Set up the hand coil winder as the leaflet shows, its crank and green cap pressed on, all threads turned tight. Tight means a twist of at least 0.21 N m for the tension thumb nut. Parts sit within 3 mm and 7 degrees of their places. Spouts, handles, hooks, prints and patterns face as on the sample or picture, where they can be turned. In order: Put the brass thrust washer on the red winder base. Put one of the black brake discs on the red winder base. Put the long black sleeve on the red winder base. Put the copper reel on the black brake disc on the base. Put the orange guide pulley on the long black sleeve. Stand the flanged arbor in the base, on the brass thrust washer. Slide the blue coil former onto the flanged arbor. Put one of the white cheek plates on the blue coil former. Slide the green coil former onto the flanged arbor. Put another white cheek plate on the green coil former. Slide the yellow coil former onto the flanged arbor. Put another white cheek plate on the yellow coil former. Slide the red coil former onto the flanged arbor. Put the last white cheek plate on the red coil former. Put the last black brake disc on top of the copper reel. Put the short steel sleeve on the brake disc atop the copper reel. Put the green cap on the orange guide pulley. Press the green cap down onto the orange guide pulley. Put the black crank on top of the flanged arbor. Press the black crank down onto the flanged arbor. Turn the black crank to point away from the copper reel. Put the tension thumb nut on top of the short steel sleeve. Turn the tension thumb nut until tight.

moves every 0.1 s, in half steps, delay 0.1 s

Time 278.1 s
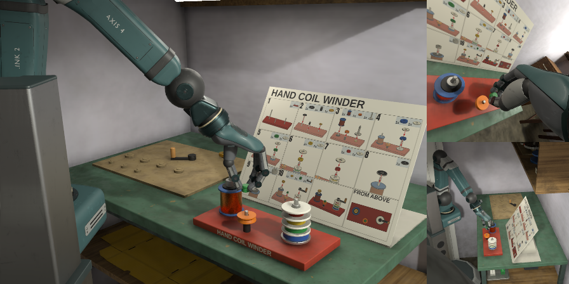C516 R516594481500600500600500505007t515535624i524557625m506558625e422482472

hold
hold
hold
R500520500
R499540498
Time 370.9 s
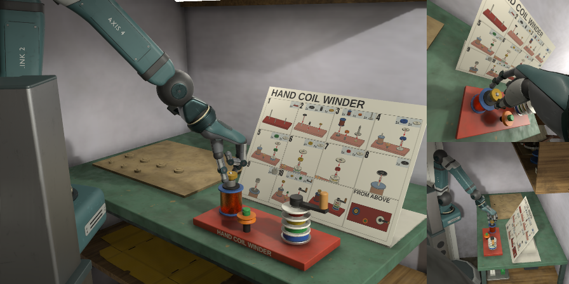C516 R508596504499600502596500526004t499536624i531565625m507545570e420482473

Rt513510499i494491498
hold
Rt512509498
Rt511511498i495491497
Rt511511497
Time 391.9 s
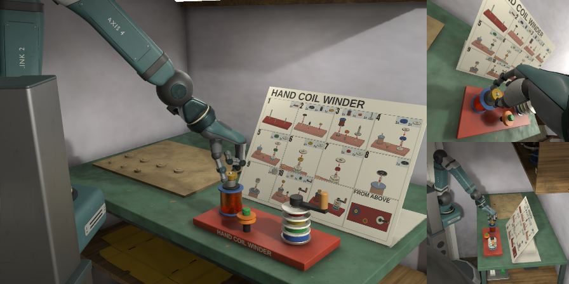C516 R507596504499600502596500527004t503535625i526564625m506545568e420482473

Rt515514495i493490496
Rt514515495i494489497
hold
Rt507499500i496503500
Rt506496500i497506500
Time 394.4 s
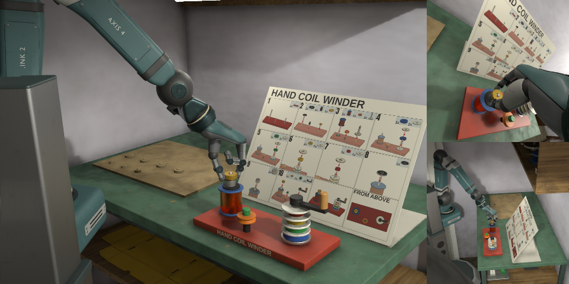C516 R507596505500600502596500527010t511532624i516569626m506545569e420482473

Rt506495500i498506500
Rt504496500
hold
Rt499499500i501501500
hold
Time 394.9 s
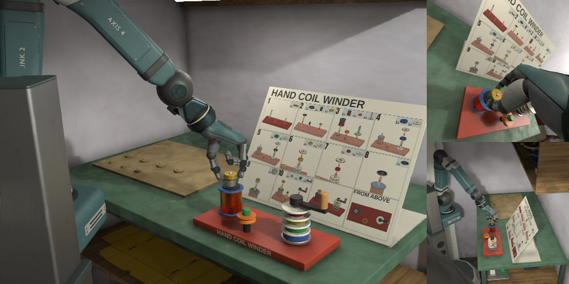C516 R508596504499600502596500526018t517527624i515575626m506545569e420482473

Ri500499500
Rt499497500i500497500m500499504
Rt499496500i500496500m500499505
Rt499494501i500499500m500499504
R500488500t499486501i500510500m500500502
R500474500t500488500
R501452496
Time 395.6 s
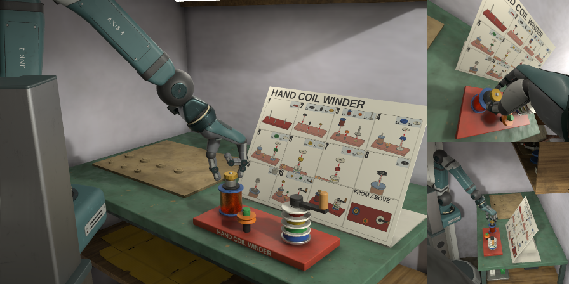C516 R508595504499600502596500526024t515520625i515575626m506543574e419482473

R501430491500502500500
R504422473500508500500
R506426449500514500500
R510440429501520502500
R511454414501526502500
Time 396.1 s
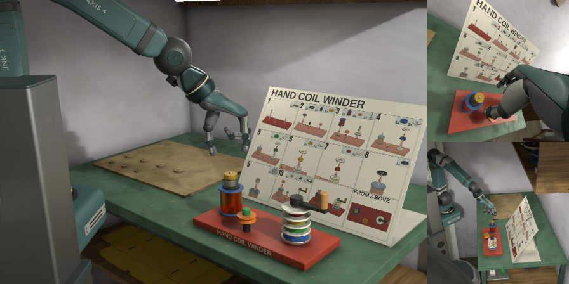C516 R508577498500600502598500521036t515512624i515582626m506544574e406482470

R515464406500526500500
R515466402498526501500
R515466400498528501500
R513468401498528501500
R512470405498526501500
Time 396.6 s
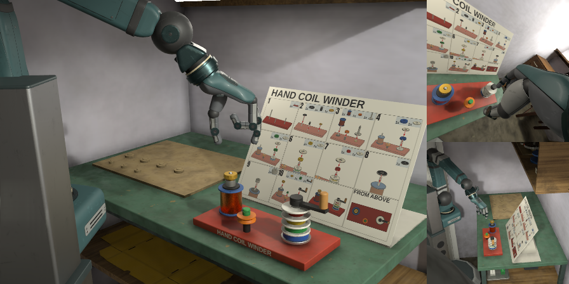C516 R512566474500600502600501496037t515511624i515582626m506544574e400483472

R510472412497522499500
R509478427497518499500
R506486449498512501500
R502494470498506501500
hold
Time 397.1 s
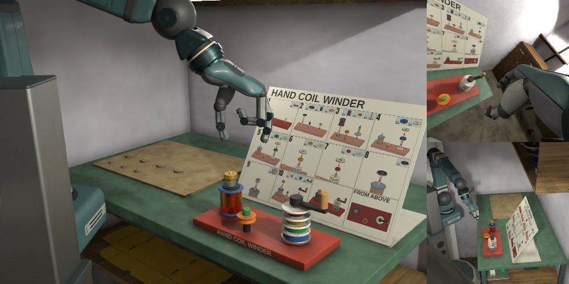C516 R514559455500600502597501477037t515511624i515582626m506544574e402483474

hold
R499500498
hold
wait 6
R503500501
hold
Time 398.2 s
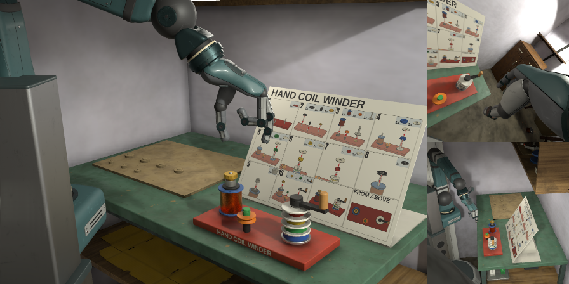C516 R514559453500600501597500477037t515511624i515582626m506544574e402483474

R500500500
hold
hold
hold
hold
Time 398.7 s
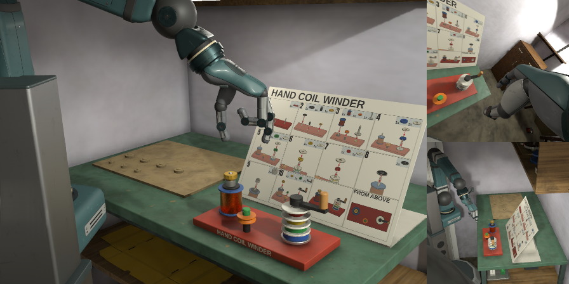C516 R515559453500600501597500477037t515511624i515582626m506544574e402483474

hold
hold
hold
hold
hold
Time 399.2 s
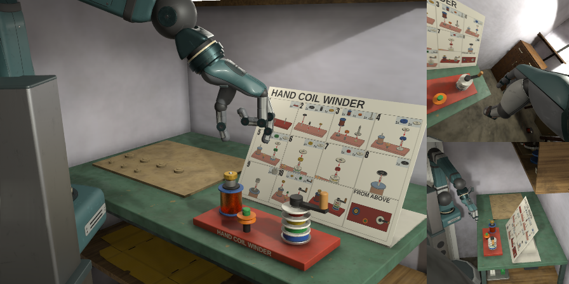C516 R515559453500600501597500477037t515511624i515582626m506544574e402483474

done
